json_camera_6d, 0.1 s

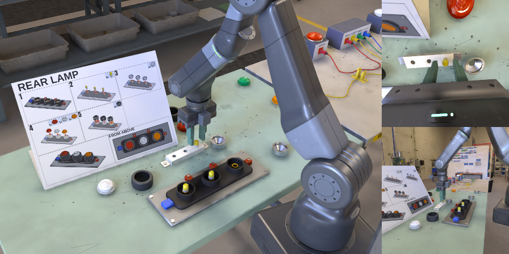R 17 35 1280, -2 80 60, 79 -35 50, 33. Base. Camera 1700, 2 -80 -60
{"arm": {"position": [0.017, 0.035, 1.280], "rotation": [-0.607, -0.483, 0.631, 0.795, -0.348, 0.497], "gripper": 0.033}, "base": [0.000, 0.000, 0.000]}

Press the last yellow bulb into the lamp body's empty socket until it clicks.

{"arm": {"position": [0.017, 0.042, 1.286], "rotation": [-0.607, -0.484, 0.631, 0.795, -0.348, 0.497], "gripper": 0.033}, "base": [0.000, 0.000, 0.000]}
